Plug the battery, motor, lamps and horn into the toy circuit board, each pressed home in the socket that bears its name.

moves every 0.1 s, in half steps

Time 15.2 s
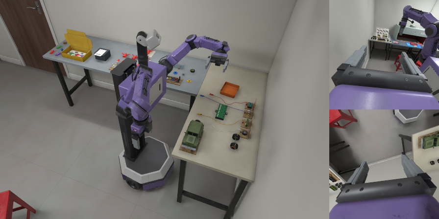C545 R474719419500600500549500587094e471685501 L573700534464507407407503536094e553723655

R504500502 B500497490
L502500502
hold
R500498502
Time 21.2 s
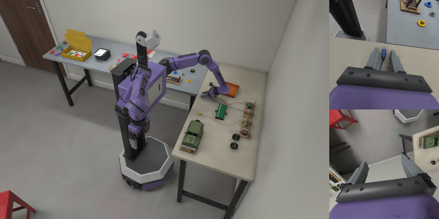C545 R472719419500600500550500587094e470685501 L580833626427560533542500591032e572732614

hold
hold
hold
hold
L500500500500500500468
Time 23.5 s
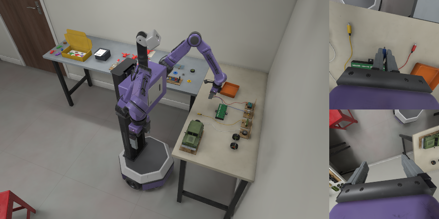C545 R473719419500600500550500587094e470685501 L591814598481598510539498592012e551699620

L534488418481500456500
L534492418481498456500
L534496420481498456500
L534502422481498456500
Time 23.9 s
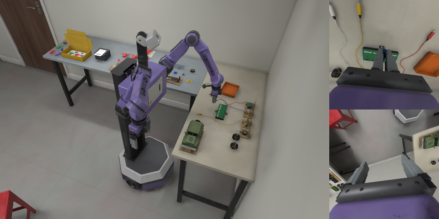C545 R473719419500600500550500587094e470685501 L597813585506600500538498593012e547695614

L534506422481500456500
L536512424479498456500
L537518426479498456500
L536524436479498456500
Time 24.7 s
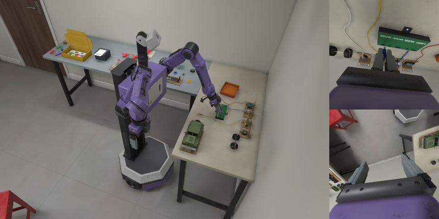C545 R473719419500600500550500587094e470685501 L607819565551584481536500593012e541698580

hold
hold
hold
hold
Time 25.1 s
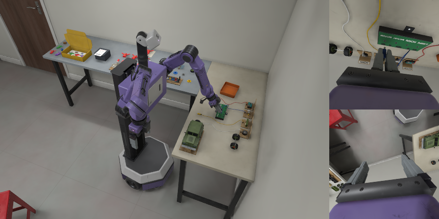C545 R473719419500600500550500587094e470685501 L608820565556580478536500593012e539701575

hold
L500508500
L500516498
L502522498
L502524498
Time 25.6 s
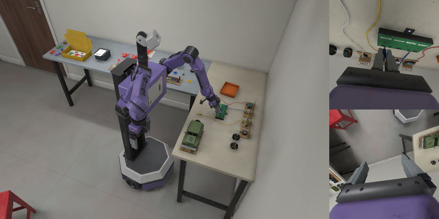C545 R473719419500600500550500587094e470685501 L607822565556580479536500593012e540702574

L502524498
L502522498
L500520500
L500518500
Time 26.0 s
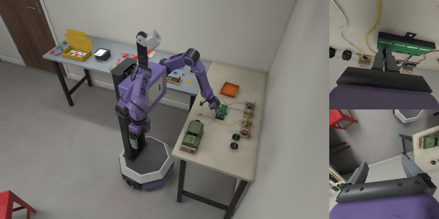C545 R473719419500600500550500587094e470685501 L608826564556580479536500593012e542705572

L500518500
L500520500
L500524500502500502500
L500526502e516514502
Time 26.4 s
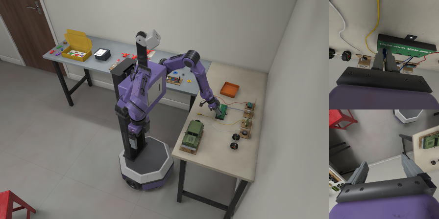C545 R472719419500600500550500587094e470685501 L608827564557579478536500593012e543707571

L500526502
hold
hold
hold
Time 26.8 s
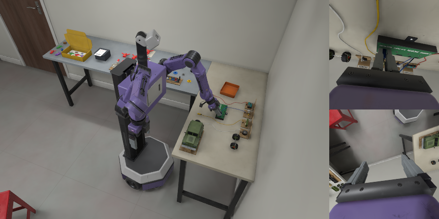C545 R472719419500600500550500587094e470685501 L608828564558579478536500593012e544708571

hold
L500508502
L498500502
L498498502
hold
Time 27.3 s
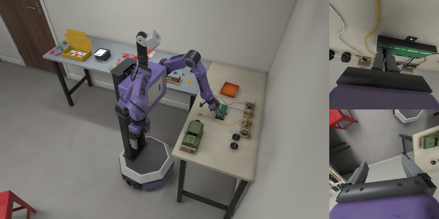C545 R473719419500600500550500587094e470685501 L608828564556580479536500593012e544707572

hold
hold
L500498502500500500516
hold
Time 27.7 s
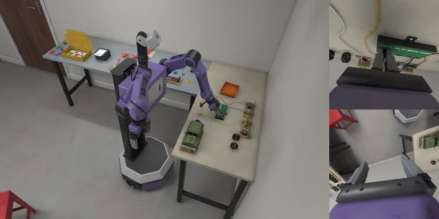C545 R473719419500600500550500587094e470685501 L608828564556580479536500593012e544707572

hold
hold
L496496500503500506500
L490490503506500517500
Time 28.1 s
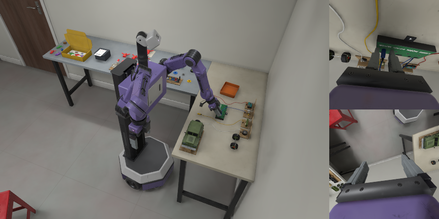C545 R473719419500600500550500587094e470685501 L608828564556580479536500593028e544707573

L481482506511500529500
L473474511514500539500
L465470514516500543503
L463468514517500545500
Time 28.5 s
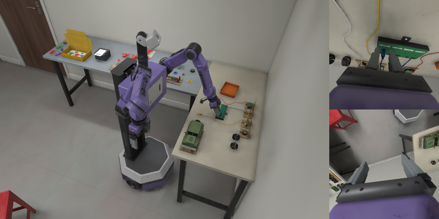C545 R473719419500600500550500587094e470685501 L604824566540590485536500593031e546700585

L461472512517500545500
L459476510517500547500
L457480510517500547500
L457484510517500547500
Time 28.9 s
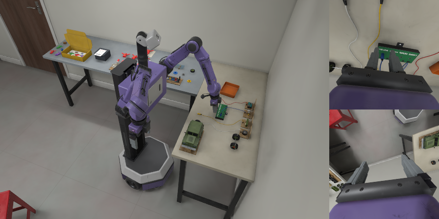C545 R473719419500600500550500587094e470685501 L598821567520598493536500593031e549697599

L455488509517500547500
L455492509517500547500
L454496507519500546500
L456498507517500547500
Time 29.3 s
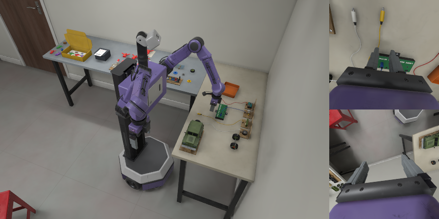C545 R473719419500600500550500587094e470685501 L590818569491600503536500593031e553700602

L456502507517500547500
L456504505517500545500
L458508504517502545500
L460510504517502545500
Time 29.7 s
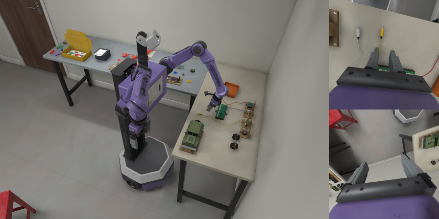C545 R473719419500600500550500587094e470685501 L584819570469594512536500593031e558707600

L460512504517500547500
L462514504519500546500
L466518502519500544500
L472520501517500545500
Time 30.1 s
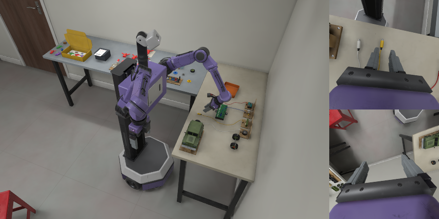C545 R473719419500600500550500587094e470685501 L577821570444580522536500593031e564717596

L478520500516500543500
L486516501514500541500
L494510501511500531500
L498506500
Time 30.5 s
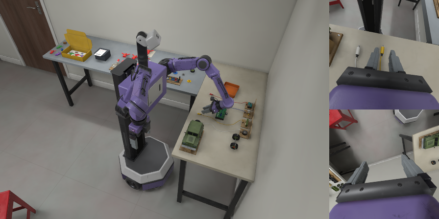C545 R473719419500600500550500587094e470685501 L574824570427563528536500593031e568729591

L500502500503500508500
hold
hold
hold
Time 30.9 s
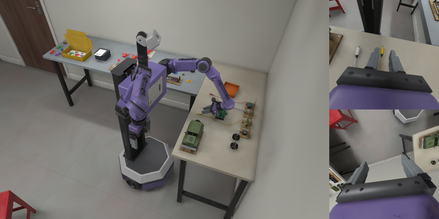C545 R473719419500600500550500587094e470685501 L574824570425560528536500593031e568732590

L484514504
L471528507
L463540510502498500500
L467544509e504514504
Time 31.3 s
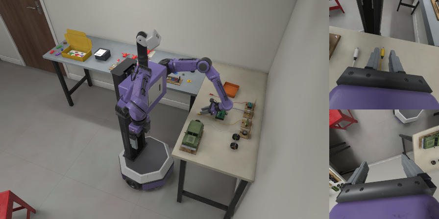C545 R473719419500600500550500587094e470685501 L571828571425560529536500593031e568732590

L479538506e507518505
L488530503500498498500e507516505
L496518500e502508500
hold
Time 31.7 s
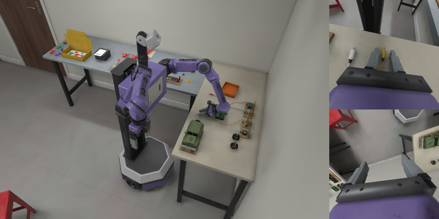C545 R473719419500600500550500587094e470685501 L568833572425560528535499594031e569735591

hold
hold
L500500500
L500500500500500500469
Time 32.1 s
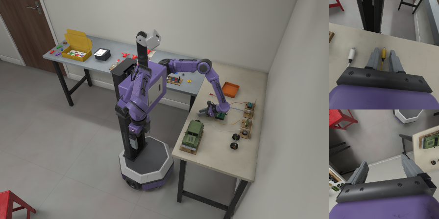C545 R473719419500600500550500587094e470685501 L568833572425560528535499594031e569735590

hold
hold
hold
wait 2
L502484502495500490500
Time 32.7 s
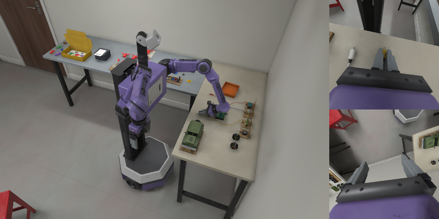C545 R473719419500600500550500587094e470685501 L568833572425560528535499594012e569735590

L507466505490500477500
L517446510486500465500
L530438515484500459500
L542440520484502457500
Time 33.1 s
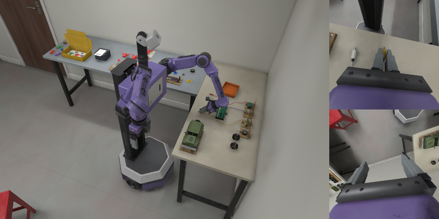C545 R473719419500600500550500587094e470685501 L570828573433571524534500594012e566722595

L553446523483502455500
L559456526483502455500
L563464526483500455500
L565470527483500455500
